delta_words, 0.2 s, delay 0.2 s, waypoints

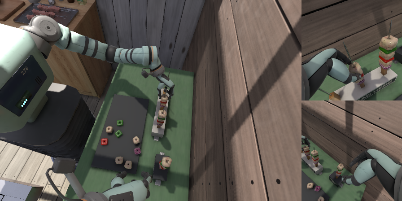R -18 377 22, -1 91 42, 100 0 1, 19, tips 13 17 104, 13 62 105, 5 36 62. L 97 580 359, -8 89 -46, -98 1 18, 13, tips 14 -22 104, 13 -57 105, 6 -38 52. Base. Camera 751, 5 86 51, 100 -6 0

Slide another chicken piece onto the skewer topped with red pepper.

R right 2 tipaway 0 open 1t500500500i500500500m500500499 L down 5 tipaway 0 close 12t498500501i501497501m500501503 B500500500
